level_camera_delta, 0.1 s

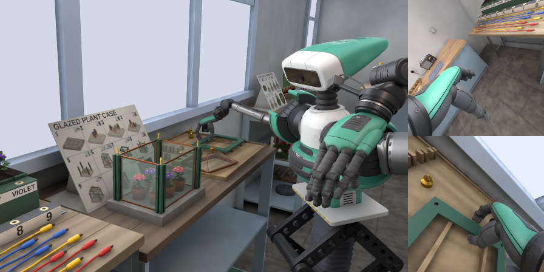R 29 516 1840, -1 100 3, -90 -3 44, 38, tips 15 21 125, 24 74 125, 6 73 125, -10 40 66, -21 39 59. L 239 248 600, 0 100 -1, 81 0 58, 96, tips 15 12 123, 21 -106 124, 4 -106 125, -13 -107 122, -28 -104 102. Base. Camera 550, 1 26 96, 100 -5 0

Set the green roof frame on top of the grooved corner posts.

R500500500500500500490t500506500i500496500m500497500r500500500l500500500 L500500500 B500500500
